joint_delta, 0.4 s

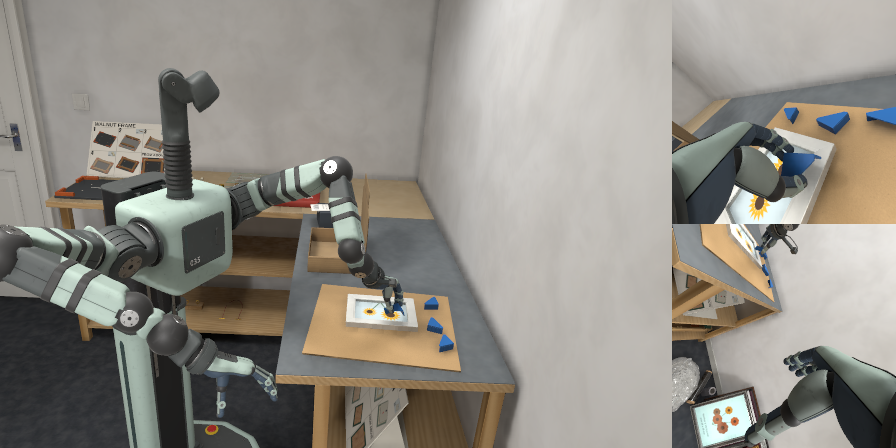R joints 159 61 6 125 11 1 -97, 481 -262 159, 35 -5 -94, 59 78 18, 81, tips 13 -10 103, 18 89 104, 3 90 105, -11 90 102. L joints 120 19 29 101 71 8 77, 526 340 78, 31 5 -95, -2 -100 -6, 29, tips 13 -18 104, 20 -59 106, 5 -59 105, -9 -34 52. Torso joints 740. Base. Camera 970 -826 831, -45 81 -38, 86 51 5

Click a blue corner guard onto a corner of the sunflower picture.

R500499500501500501501500 L575531418593468297809486t500496499i500502500m500502499r500500500 B500500500
